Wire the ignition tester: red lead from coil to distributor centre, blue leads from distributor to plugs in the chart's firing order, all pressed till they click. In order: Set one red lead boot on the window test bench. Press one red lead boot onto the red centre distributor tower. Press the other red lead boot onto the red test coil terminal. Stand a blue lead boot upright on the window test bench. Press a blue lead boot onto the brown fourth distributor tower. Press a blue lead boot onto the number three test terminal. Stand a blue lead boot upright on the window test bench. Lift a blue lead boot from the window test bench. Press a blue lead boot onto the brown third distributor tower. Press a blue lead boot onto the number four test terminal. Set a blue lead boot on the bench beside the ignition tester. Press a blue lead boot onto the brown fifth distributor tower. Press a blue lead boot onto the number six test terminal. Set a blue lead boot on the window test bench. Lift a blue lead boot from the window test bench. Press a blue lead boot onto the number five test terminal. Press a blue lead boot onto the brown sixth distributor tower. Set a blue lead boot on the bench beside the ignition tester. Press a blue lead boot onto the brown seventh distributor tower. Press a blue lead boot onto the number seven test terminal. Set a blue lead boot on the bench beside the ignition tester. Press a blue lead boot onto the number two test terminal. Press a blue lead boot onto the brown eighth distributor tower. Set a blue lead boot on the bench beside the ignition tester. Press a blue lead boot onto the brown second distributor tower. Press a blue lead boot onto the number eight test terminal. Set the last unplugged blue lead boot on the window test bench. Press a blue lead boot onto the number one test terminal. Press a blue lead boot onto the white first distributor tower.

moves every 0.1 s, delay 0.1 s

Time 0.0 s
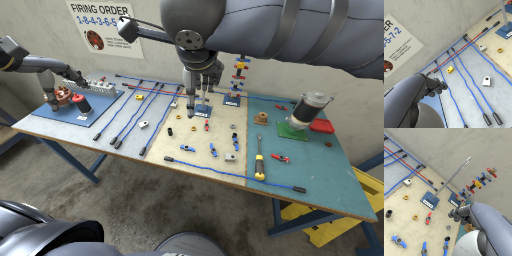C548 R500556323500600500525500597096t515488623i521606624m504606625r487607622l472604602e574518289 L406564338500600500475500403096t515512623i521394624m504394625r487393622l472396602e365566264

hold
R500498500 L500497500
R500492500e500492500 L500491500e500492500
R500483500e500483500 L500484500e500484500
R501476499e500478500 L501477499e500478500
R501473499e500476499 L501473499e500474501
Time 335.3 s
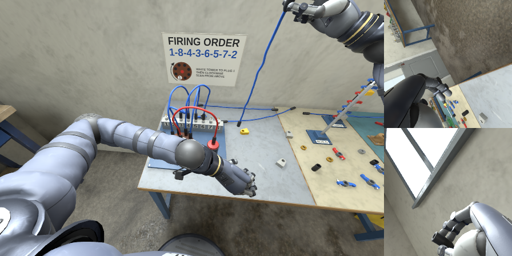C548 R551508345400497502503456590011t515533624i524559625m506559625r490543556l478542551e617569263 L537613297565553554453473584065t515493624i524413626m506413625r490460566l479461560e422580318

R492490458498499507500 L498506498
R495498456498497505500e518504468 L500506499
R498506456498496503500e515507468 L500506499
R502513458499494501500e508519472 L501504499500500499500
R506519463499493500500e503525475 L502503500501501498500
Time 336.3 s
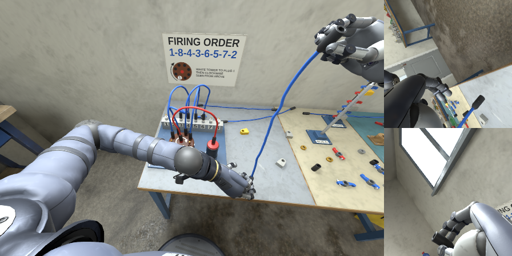C548 R558523311402501480481458589011t515533624i524559625m506559625r490543556l478542551e623585240 L538616297568548556451473583065t515493624i524413626m506413625r490460566l479461560e420585316

R517519500504490489500e495501512 L495506497502498496500
R515515500504491490500e498496511 L495508497502498496500
R513512500504492491500 L495510498502498496500
R509508498504493492500 L496511498501497497500
R506505497503494493500 L496513499501497498500
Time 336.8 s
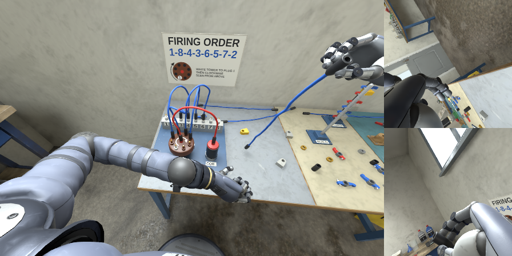C548 R565530310407518467462457582011t515533624i524559625m506559625r490543556l478542551e622584246 L535620296569542559446474580065t515493624i524413626m506413625r490460566l479461560e415593309

R503503494502496494500 L497515500501498498500
R501502491502497495500 L499517501501498498500
R499504487502498497500 L503519503
R498506483 L507519504
R498507481500499499500 L509517506
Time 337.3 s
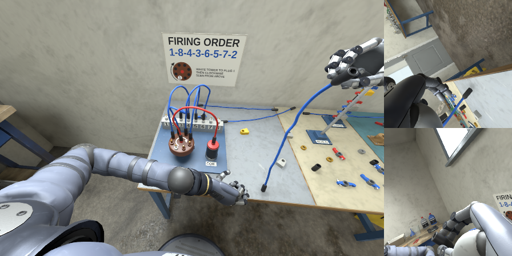C548 R565532304411526463455458579011t515533624i524559625m506559625r490543556l478542551e623583243 L536629297568539562443475578065t515493624i524413626m506413625r490460566l479461560e414599304

R498506480 L511514508
R498505479 L513513509
R498505479 L513512509
R498505480e498512485 L511512507
R498505483 L510511507
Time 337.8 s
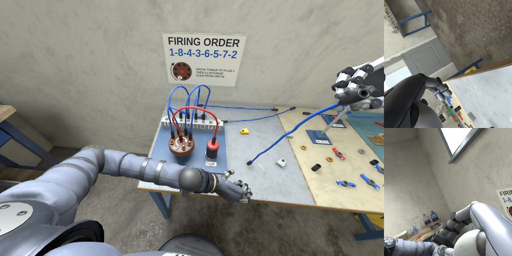C548 R564535293411526463455458579011t515533624i524559625m506559625r490543556l478542551e624587234 L542637301568539562443474578065t515493624i524413626m506413625r490460566l479461560e420601305

R498505486 L509510506
R499503487 L507508506
R499503489e499506491 L506506504
R499502491e496510496 L505505503
R499502493e495509499 L504504503
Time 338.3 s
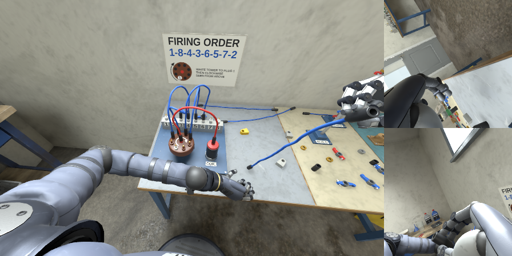C548 R564538287411526463455458579011t515533624i524559625m506559625r490543556l478542551e624590229 L546641304568539562443475578065t515493624i524413626m506413625r490460566l479461560e424602306

R499501495e496507500 L503503502
L501501501
R500500499
hold
hold
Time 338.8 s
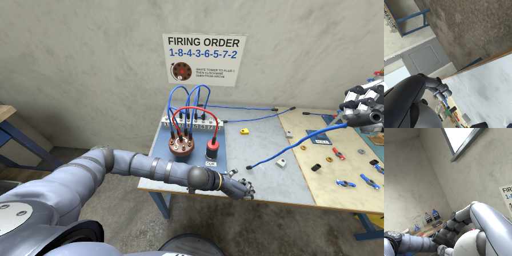C548 R564538286411526462454458579011t515533624i524559625m506559625r490543556l478542551e623592228 L547642305568539562443475578065t515493624i524413626m506413625r490460566l479461560e425602306

L500500500
Lt500496500i500502500m500503500
L504504506500499501500t500494500i500504500m500505500
L508509513501499503500t500494500m500505500
L514514521501499506500t500495500i500504500m500505500
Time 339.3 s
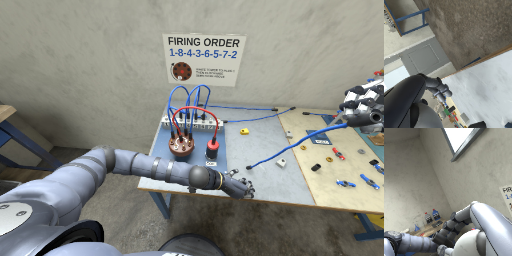C548 R564538286411526462454458579011t515533624i524559625m506559625r490543556l478542551e623592229 L549644307567540563443473578057t515489624i524416626m506417625r490460566l479461560e428602307

L518517527501499507500t500496500i500504500m500505500
Rt503521492i498488495 L521515528500499506500t500496500i500505500m500505500
L520512524500499505500t500496500i500505500m500505500
L517507518t500496500i500505500m500505500
L514503513t500496500i500506500m500505500
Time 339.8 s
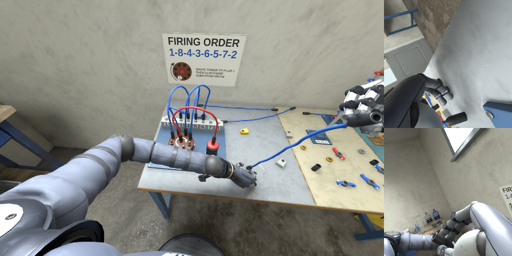C548 R564538286411526462454458579011t515533624i524559625m506559625r490543556l478542551e623592228 L560651321561546564445467576042t515482624i524424626m506426625r490460566l479461560e442595314

L509501508t500496500i500506500m500505500
L505500504t500496500i500506500m500505500
L502500501t500496500i500506500m500505500
Lt500496500i500506500m500505500
Lt500496500i500506500m500505500
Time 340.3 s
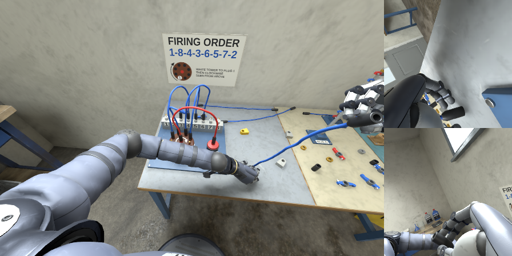C548 R564538286411526462454458579011t515533624i524559625m506559625r490543556l478542551e623592228 L562651323561546564445467576029t515477624i524432626m506432625r490460566l479461560e446593315

Lt500496500i500506500m500505500
L500500500t500496500i500506500m500505500
Lt499496500i500506500m500505500
Lt499496500i500506500m500505500
Lt500495500i500507500m500505500
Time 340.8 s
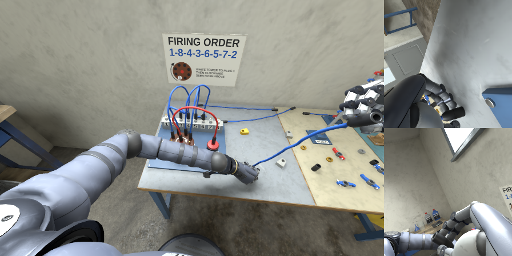C548 R564538286411526462454458579011t515533624i524559625m506559625r490543556l478542551e623592228 L562651323561546564445467576015t515471624i524441626m506440625r490460566l479461560e446593315

Lt500495500i500507499m500505500
Lt501500500i500501499m500505500
Lt501495499i499504499m500501499
Lt501488497i498506498m500503498r500500498l500500498
Lt501481494i498510497m500505497r500500497
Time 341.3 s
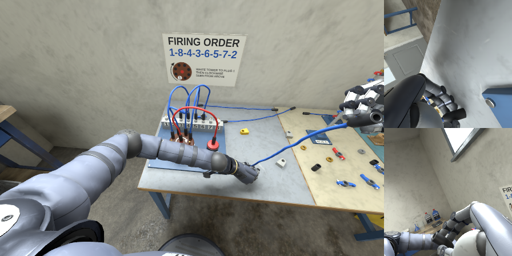C548 R564538286411526462454458579011t515533624i524559625m506559625r490543556l478542551e623592228 L562651323561546564445467576011t515471625i524444626m506443625r490460566l479461559e446593315

Lt502480494i498511496m499507496l501500497
Li497512496m499508496r500500497
Lr500500497l501499497
hold
Lr500500497l500500498
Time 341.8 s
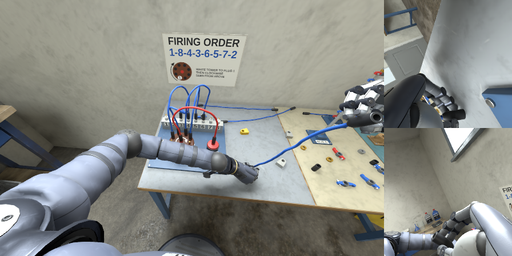C548 R564538286411526462454458579011t515533624i524559625m506559625r490543556l478542551e623592228 L562651323561546564445467576010t514469624i524445626m506444625r490460561l479460555e446593315

R500500500501500500500 L500499500l500500498
R497502501502499499500 L499495500r500499497l500500498
R494505502502498497500 L498491499
R491508502504496495500 L497486499500500501500t503481494m500508496r500499498l500499498
R488510502506494494500 L495483498499500501500
R485511502508493493500 L492479496498500502500r499499498
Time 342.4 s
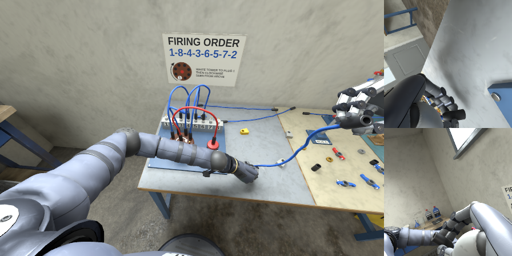C548 R561541286415533460449457574011t515533624i524559625m506559625r490543556l478542551e622592233 L561647322561546564445466577010t514469624i524445626m506444625r491459557l479460552e444590317

R484511503509492492500 L489477495498500502500
R484509501510491493500 L487479493498500503500r499499499l500499499
R485507499511491494500 L485482493498500503500
R487505498512491495500 L483484493498500503500
R489503497512491496500 L482486492497500503500
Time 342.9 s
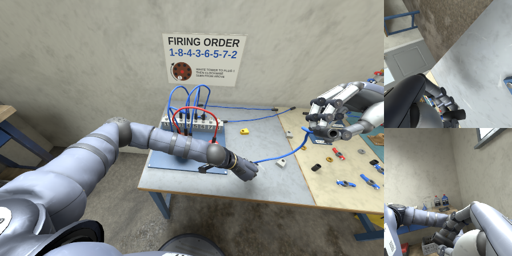C548 R553546287426551455433452557011t515533624i524559625m506559625r490543556l478542551e618592244 L554636319559552562447467578010t514469624i524445626m506444625r490458556l478458551e438582320

R490503496512491496500 L481488492497500503500
R490505495512491496500 L480490493497500504500
R491507494512491497500 L480491495497500504500
R492508493512491497500 L480492496497500503500
R493511492512491496500 L480493497498499502500
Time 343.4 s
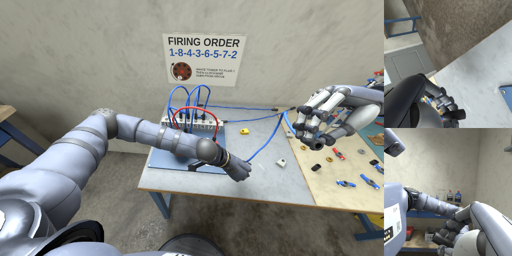C548 R549550284438566457422447532011t515533624i524559625m506559625r490543556l478542551e614593252 L543631316555559559449468579010t514469624i524445626m506444625r490458556l478458551e430576322

R494514491513492495500 L481493498498499502500
R495517490514492495500 L481493500498499502500
R495519489514492495500 L481494501498499502500
R496521488514492495500 L481494502498498501500
R496522487514493495500 L481495503499498501500
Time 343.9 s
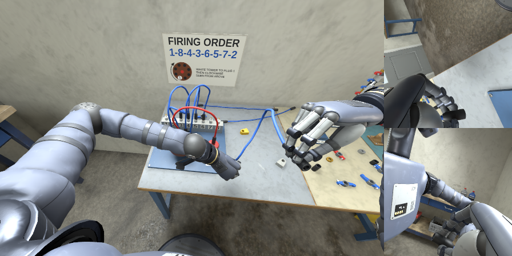C548 R546559279451580467414450507011t515533624i524559625m506559625r490543556l478542551e611596253 L533627315552563558448469580010t514469624i524445626m506444625r490458556l478458551e420571321

R496523487515493495500 L480496504499498501500
R496524488515493495500 L480495504499498501500
R495522489515493495500e504504488 L479495505499498500500
R494520490515493495500e509498487 L478495505498498500500
R492515491515493496500e505498494 L475494505498497501500
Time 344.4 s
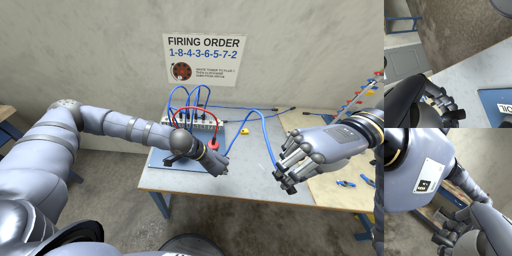C548 R544573273463592487410461480011t515533624i524559625m506559625r490543556l478542551e612599247 L520625318549565558445471578010t514469624i524445626m506444625r490458556l478458551e409566318

R490510494515492496500 L473493505498497502500
R485503499514492497500 L468491506498497502500
R481496504512491497500e494490524 L464488507497497501500
R477492510511491498500e496482528 L461486509497497501500
R475490514511491499500e489483533 L459482512497496501500
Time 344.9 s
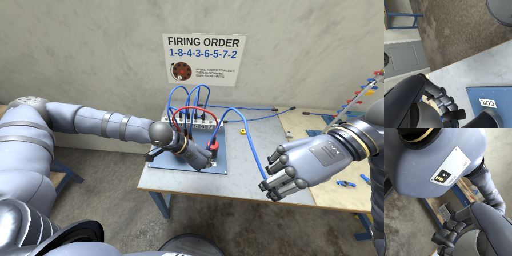C548 R537575274469595504413473460011t515533624i524559625m506559625r490543556l478542551e610595256 L505620321544569558442473576010t514469624i524445626m506444625r490458556l478458551e393558309

R475492517510491499500 L459479517497496501500
R475495520508491500500 L460476521498495500500
R476502521507492501500 L462474526500495499500
R478509521507493501500 L464473529500495498500
R480515520508494502500 L466472531500495498500
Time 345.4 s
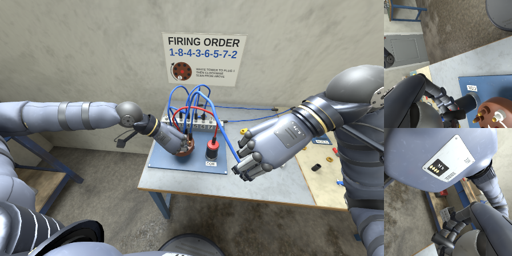C548 R523574286468593515421482441011t515533624i524559625m506559625r490543556l478542551e599592271 L481606334539570560434476571010t514469625i524445626m506444625r490458556l478458551e377552293

R481519520507494502500 L467472532501495498500
R480523520507494502500 L468472533502495497500
R479526521507495503500 L467473533502494497500
R478529521508496503500 L467476532502494497500
R477532520508496503500 L468479531502494497500
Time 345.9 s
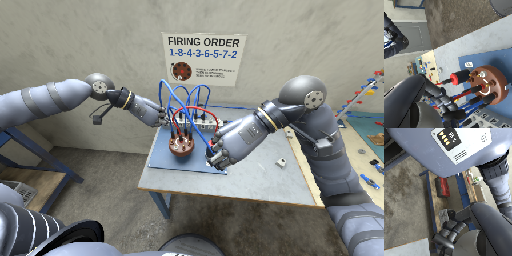C548 R512585296462590523428487432011t515533624i524559625m506559625r490543556l478542551e590599272 L465593350537567565427478565010t514469624i524445626m506444625r490458556l478458551e372550285

R475536519508497503500 L468483529501494498500
R473539518508498504500 L469488526501494498500t501481494m499508497r500499500
R471540516508500504500 L471494522501495498500t502481494
R470542514508501503500 L473500517501495498500
R470543512507502503500 L475506512500495499500
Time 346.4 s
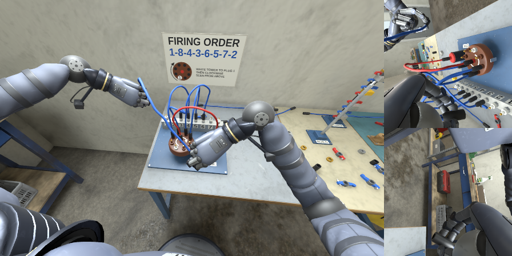C548 R497605306456583534431493428011t515533624i524559625m506559625r490543556l478542551e581609267 L448586364534564569420480557009t514469624i524445626m506444625r490457556l478458551e370551282

R471544511507503503500e492512489 L477512508500495499500
R473545510506504503500e495511489 L479518505500495499500
R476546508506504502500 L479523503500495499500
R478548506505504502500 L480529502499495499500
R480548506505504502500 L481534500499494499500
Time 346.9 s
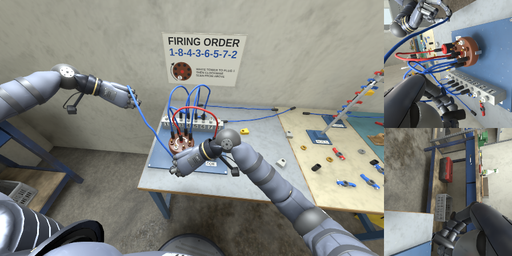C548 R482630312455577545428498431011t515533624i524559625m506559625r490543556l478542551e575616260 L436595368529563572415482549009t514469625i524445626m506444625r490457556l478458551e368552277

R485543504504503502500 L483534499499495499500
R490536503502502501500 L486529498500496499500
R494527502501502501500 L490523499500497499500
R496519500 L493518499500497499500
R498511500 L496510499
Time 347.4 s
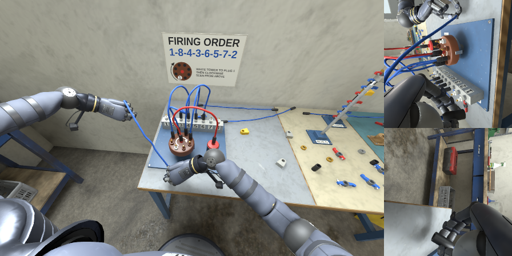C548 R476649315455573551425500434011t515533624i524559625m506559625r490543556l478542551e570621255 L428611368524563574411484542009t514469625i524445626m506444625r490457556l478458550e367553275

hold
L500500500499500500500
hold
L501499500
Rt502518494i498490497m500492497
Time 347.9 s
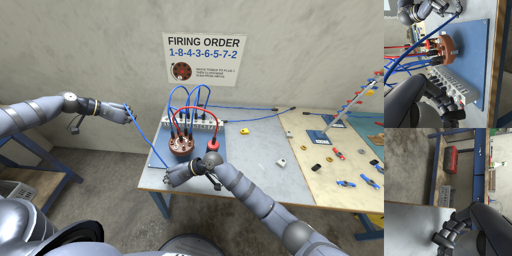C548 R476651315455573551425499434011t515533624i524559625m506559625r490543556l478542551e570621255 L427613367523564574410485542009t514469625i524445626m506444625r490457556l478458550e367554275

R501500500501500500500t501507498i499496499m500497499
Rt500499500i500501500m500501500
Rt500498500i500502500m500502500
Rt500497500i500503500m500503500
Rt500497500i500504500m500504500
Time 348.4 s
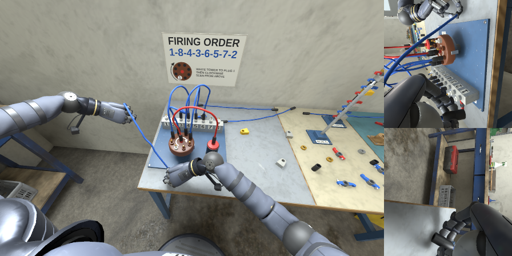C548 R476651315455573552425500434015t515531624i524561625m506561625r490543556l478542551e570621255 L427613367523564574410485542009t514469625i524445626m506444625r490457556l478458550e367554275

Rt500490500i500511500m500511500r500499502l500499501
Rt500482500i500519500m500519500r500498506l501498505
Ri500517500m500517500r500498504l500499504
Ri500511500r500498507l500499503
Rl501498503
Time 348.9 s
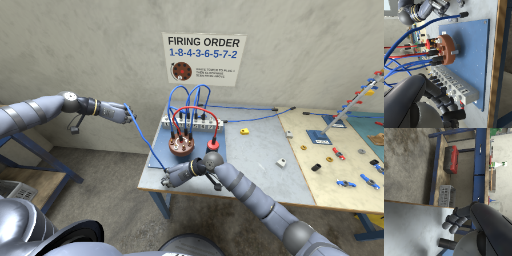C548 R476651315455573552425500434052t514514624i524580625m506581625r490541560l478540555e570621255 L427613367523564573410485542009t514469625i524445626m506444625r490457556l478458551e367554275

Rt501498500r500499505l501498503
hold
hold
Rl500501501
R500499500499500499500
R501497499
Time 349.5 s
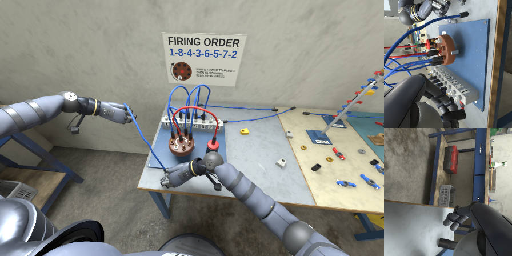C548 R476651315455573551425500434057t515511624i524582625m506583625r490540566l479539558e570621255 L427613367523564573410485542009t514469625i524445626m506444625r490457556l478458551e367554275

R502494499497500498500l500500501
R504492498496500496500
R506488498494500494500
R507485498492500493500
R507484498491500493500
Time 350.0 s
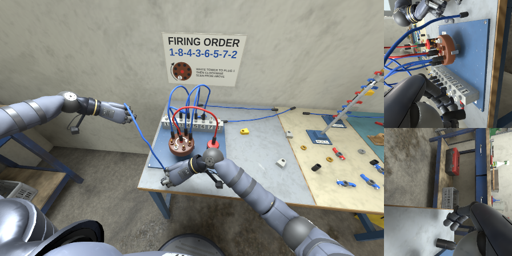C548 R478647314461580545425500434057t515511624i524582625m506583625r490540566l479539559e571618260 L427613367523564573410485542009t514469625i524445626m506444625r490457556l478458551e367554275

R507485497492500493500
R505487498493500494500
R504490498495500495500
R502495499497500497500
hold
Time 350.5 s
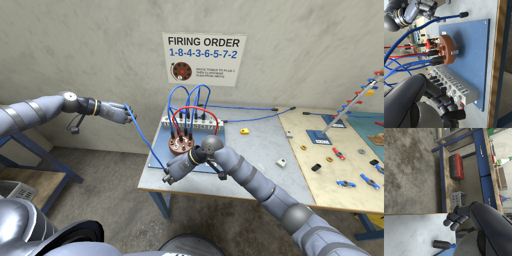C548 R481640312470589535425500434057t515511624i524582625m506583625r490540566l479539559e570614266 L427613367523564573410485542009t514469625i524445626m506444625r490457556l478458551e367554275

hold
hold
R495503500502499497500t500506500i500495500m500495500
R489507501503498493500
R482511502505498490500i500495500m500495500
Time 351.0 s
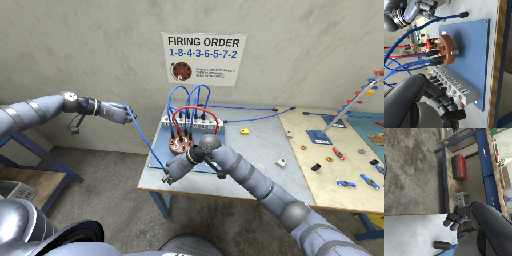C548 R479642313474590536426505433049t515514624i524579625m506579625r490540566l479539559e567613268 L427613367523564573410485542009t514469625i524445626m506444625r490457556l478458551e367554275

R477514504506497488500t500504500i500495500m500495500
R478515507505497490500t500504500i500495500m500495500e476489516
R481514510503498494500i500495500m500495500e482486516
R487511510501500497500t500504500i500495500m500495500e488488513
R492507509t499504500i500495500m500495500e493491509
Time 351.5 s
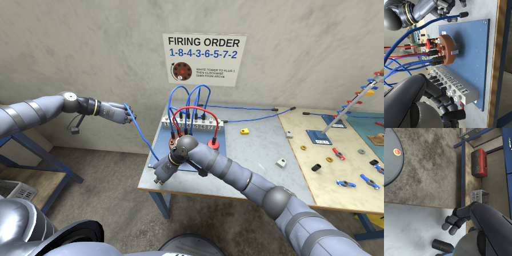C548 R469650317487590541430521432036t516520624i524571625m506571625r490540566l479539559e557608275 L427613367523564573410485542009t514469625i524445626m506444625r490457556l478458551e367554275

R496503506i500495500m500495500e498493507
R499501502t500504500i500495500m500495500e502494505
Rt500504500i500495500m500495500
Rt500504500i500495500m500495500
Rt500504500i500495500m500495500
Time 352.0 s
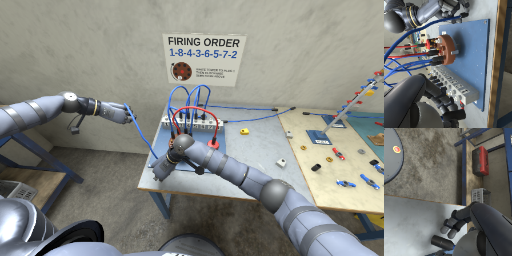C548 R468651318486590541430521432022t515526624i524563626m506563625r490540566l479539559e557605278 L427613367523564573410485542009t514469625i524445626m506444625r490457556l478458551e367554275

Rt500504500i500494500m500495500
Rt500505500i500494500m500495500
Rt500505500i500494500m500495500
Rt500505500i500494500m500495500
R500500500t500499500i499499500m500495500
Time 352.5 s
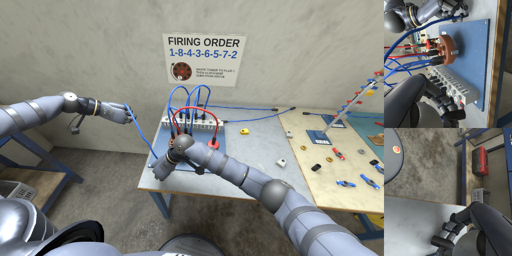C548 R468650318486590541430521432012t515529625i525557626m506557626r490540566l479539559e557605278 L427613367523564573410485542009t514469625i524445626m506444625r490457556l478458551e367554275

Rt500506499i499495499m500497499
Rt501514496i498492497m500494497r500501498l500501498
Rt502521494i498489496m499492496r500500497l501500497
Rt502521494m499492496l501501497
Rr500500497l501501497
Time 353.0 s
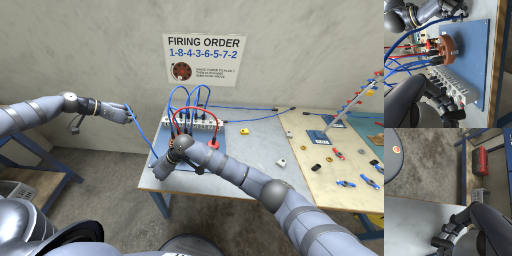C548 R468651318486590541430521432010t515530625i524555626m506555625r490540564l479539557e557605278 L427613367523564573410485542009t514469625i524445626m506444625r490457556l478458551e367554275

Ri497490496m500492496r500500497
Rt502521493m500491496r500500497l500500498
Ri497489496r500500497l500500498
R500499500 L500499499
R501495500r500501497l500501498 L501492498500501500500
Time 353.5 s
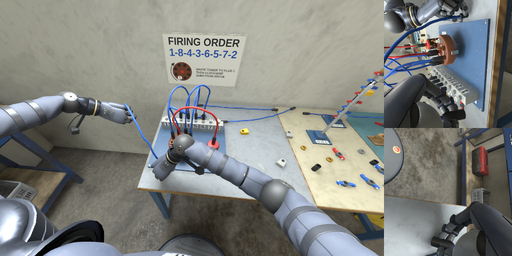C548 R468650318486590541430521432010t515531625i524555626m507556626r490540559l479540554e557605278 L427613367523564573410485542009t514469625i524445626m506444625r490457556l478458551e367554275

R501489500e506491508 L501484496
R503480500e512481515 L501475494500502499500
R506472500501500501500r499501498l500501498e516475517 L502468491500503499500
R509464500e517477514 L503459489500503498500
R512459500500500501500e516481510 L503455488499503498500
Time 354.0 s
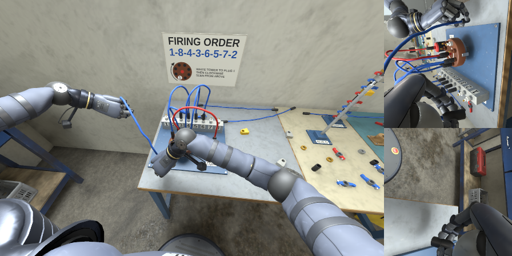C548 R471638318486589542430521432010t515531625i524555626m507556626r490541556l478542551e563596284 L428598364527563573412486545009t514469625i524445626m506444625r490457556l478458551e365551270

R515454501500501502500r500502499 L503456487499504498500
R519453501500501502500 L504460488499504498500
R523453502501501503500 L504465488499503498500
R525452503501502503500 L505469489498502499500
R527453503501503503500 L506473490498502499500
